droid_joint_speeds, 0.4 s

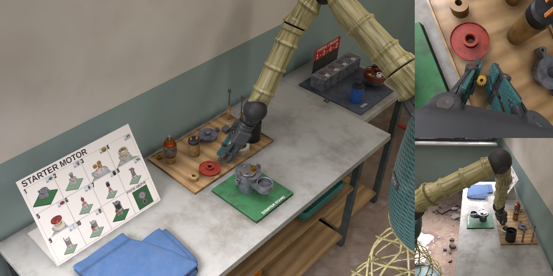R joints 133 39 4 117 42 15 94, 708 -383 36, 45 8 -89, 18 -98 0, 20. Torso joints 611. Camera 689 1177 1358, 4 -78 -62, -100 -5 0

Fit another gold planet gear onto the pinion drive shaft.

[0.12, -0.08, -0.07, 0.04, 0.08, -0.06, -0.01, 0.88, 0.000]
